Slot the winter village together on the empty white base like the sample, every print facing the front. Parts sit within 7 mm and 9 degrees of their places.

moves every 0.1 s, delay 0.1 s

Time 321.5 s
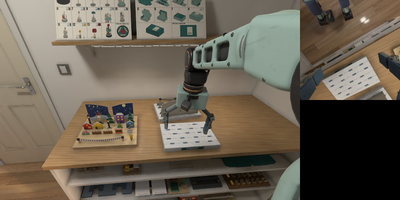C532 R535599352500600501402500519138e537509266 E511532

hold
B502502501
B506506505
B512512510
B517518515
B522523519
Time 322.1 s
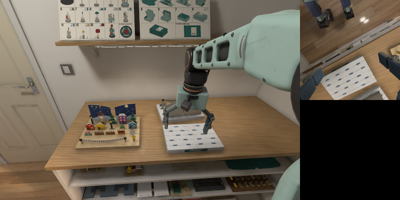C532 R535599352500600501402500519138e537509266 E511532

B527528522
B531532525
B534535528
B535536530
B535537530
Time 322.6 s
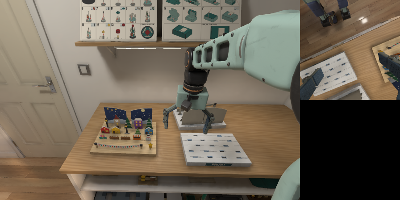C532 R535599352500600501402500519138e537509266 E511532

B534536529
B534535528
B531532526
B527529524
B523524520
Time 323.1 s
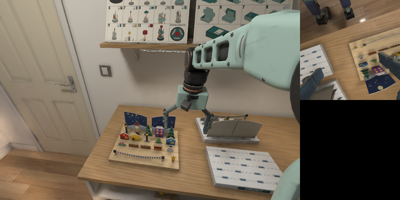C532 R535599352500600501402500519138e538509264 E511532

B519519516
B514514511
B508508507
hold
hold
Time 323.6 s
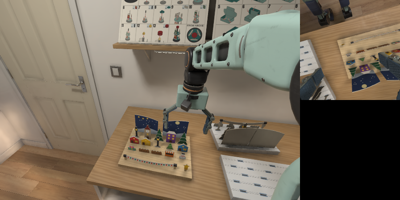C532 R535599352500600501402500519138e537509266 E511532

hold
hold
E499500
E486504
E459512
E425522
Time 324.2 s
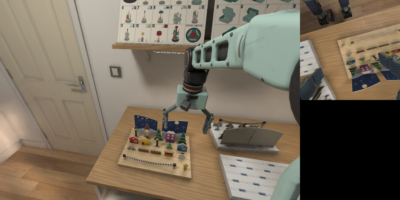C532 R532599353500600501401500516138e536509267 E509532

E397529
E386532
E394530
E421522
hold
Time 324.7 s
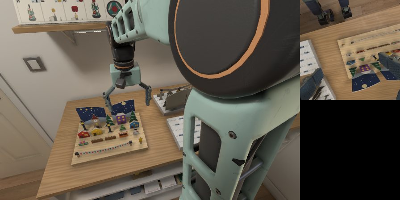C540 R472596354500600501405500469138e515507280 E482540

hold
hold
hold
hold
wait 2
R501501505499497499500
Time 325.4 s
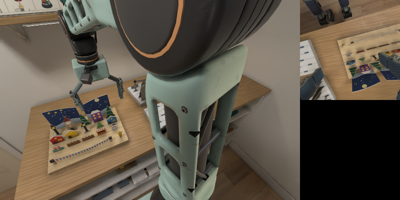C542 R453596349500600501411500455138e507506282 E473543

R502502510499493498500
R503504517498488497500
R505505522498485496500
R506506526497483495500
R506505526497482495500
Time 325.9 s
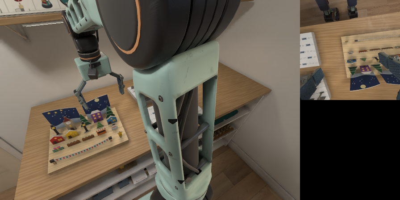C542 R455597357505600498421503438138e500508290 E473543

R506505526498482495500
R506505525498483495500
R506506525498483495500
R505506526498483495500
R506505526498482495500
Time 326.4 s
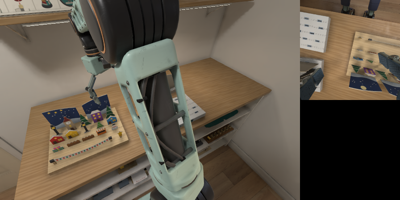C542 R458600371516599496446505416138e491514301 E473543

R506505526498482495500
R506505525497483495500
R506506526497483495500
R506506526498483495500
R506505526498483495500
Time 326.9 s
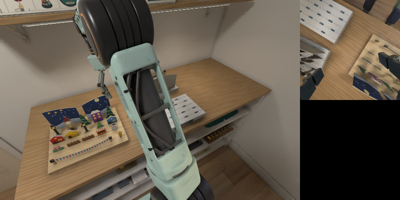C542 R461603384525597497474504403138e487520311 E473543

R506505525498482495500
R506507526498482495500
R505509526498483495500
R506511526498483495500
R506513526498483495500
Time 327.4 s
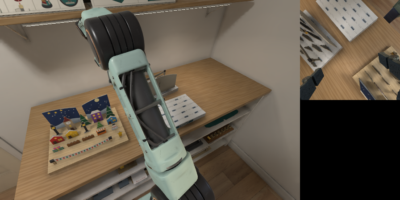C542 R464606398535594503508500400138e482528320 E473543

R506512526498482496500
R505510525498482496500
R506506526498482495500
R506503526498483495500
R506501526498483495500
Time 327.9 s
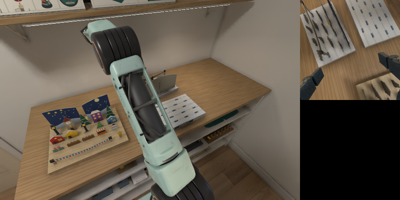C542 R468612413542590511543492410138e480537329 E473543

R506500526498483495500
R505499526498482495500
R505500526498482495500
R506502526498482495500
R506504526498483495500
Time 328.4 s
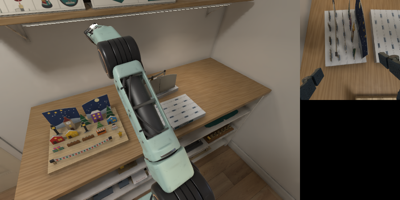C542 R470612426545587520566483427138e480543334 E473543

R505505526498483495500
R505505526498482496500
R506505527498482496500
R506505526497483495500
R505506527498482495500
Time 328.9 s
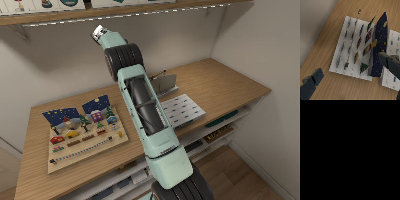C542 R474614441544584531585472456138e482551341 E473543

R505507526498482495500
R505506524498484496500
R504506519499490497500
R502505514
R501502506
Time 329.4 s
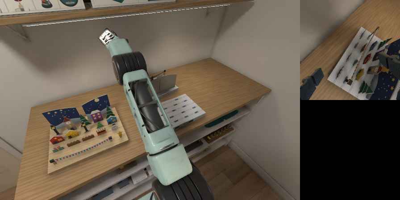C542 R476618453541582539591464480138e483559346 E473543

R501501502
hold
hold
R497500496500501501460
R495499490500502502460
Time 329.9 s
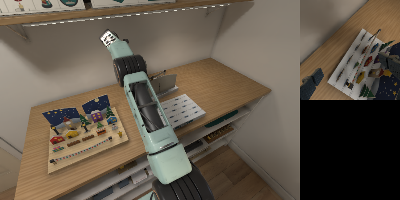C542 R477618454541582539591464480138e484559347 E473543

R491498483499504503460
R488498476498506504460
R483497467498508505460
R480496459498510506460
R478496454498512507460
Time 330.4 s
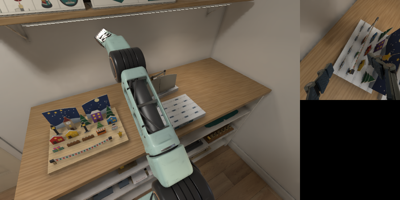C542 R471617444539585534591470472086e483550341 E473543

R477497453497512507460
R477497451497513508461
R477497452497513508500
R476495452497512508500
R475494452497512508500
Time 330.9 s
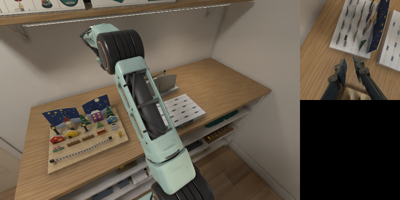C542 R459616418533591523586481453018e482536329 E473543

R476494451497513508500
R476496452497513507500
R476499453496512507500
R476501452496512508500
R477503452497513508500
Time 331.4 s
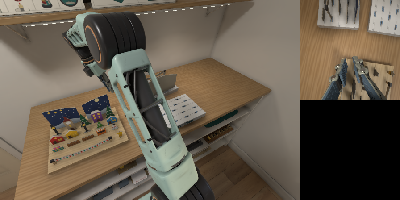C542 R445614390522597512574491433018e484524315 E473543

R476505452497512508500
R476509453497512508500
R477512454497512508500
R478515455497512507500
R478517456498511507500e499493483
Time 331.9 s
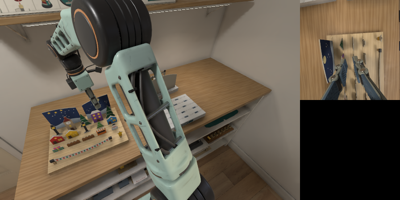C542 R433617367510599505560497420018e486518307 E473543

R480516460498510506500
R483515466498509506500
R488517476
R493519485499502501500
R496517493
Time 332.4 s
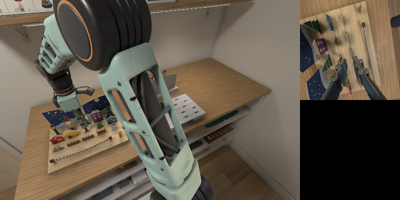C542 R423626347500600501545501411018e485516300 E473543

R499513498
hold
R500502500
hold
hold
R500504500
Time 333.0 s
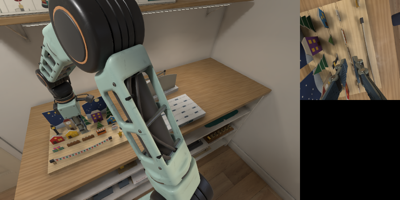C542 R422632345501600500545500411018e483517301 E473543

R499510500
R498520500500500501500
R497527500
R498530500500500501500
R499529500
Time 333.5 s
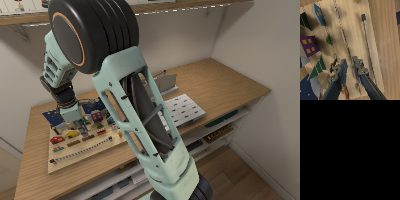C542 R421641345500600500545500411018e479520305 E473543

R500522500
R500514500
R500507500
R501504500
hold
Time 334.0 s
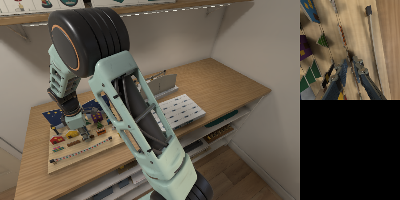C542 R421650345499600500545500411018e477523307 E473543

R500500500
R500500500500500500482
hold
hold
hold
